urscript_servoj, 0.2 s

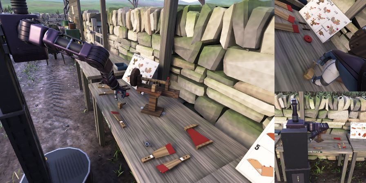R joints 70 45 -120 93 15 -33 89, 495 -177 87, 0 0 -100, 97 23 0, 42, tips 13 12 104, 20 66 105, 5 66 106, -8 33 55, -18 33 50. Torso joints 809. Base. Camera 41 -1032 617, 52 73 -44, 82 -57 3
servoj([1.2252, 0.7798, -2.0941, 1.6259, 0.2586, -0.5841, 1.5546])
rq_move(123)
set_thumb([0.013, 0.012, 0.104])
set_index([0.020, 0.066, 0.105])
set_middle([0.005, 0.066, 0.106])
set_ring([-0.008, 0.033, 0.055])
set_little([-0.018, 0.033, 0.050])
set_torso([0.809])
set_base([0.000, 0.000, 0.0000])

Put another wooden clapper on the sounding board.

servoj([1.1404, 0.7374, -2.0707, 1.5217, 0.1684, -0.5401, 1.6173])
set_index([0.021, 0.067, 0.105])
set_ring([-0.008, 0.034, 0.055])
set_base([0.000, 0.000, 0.0002])
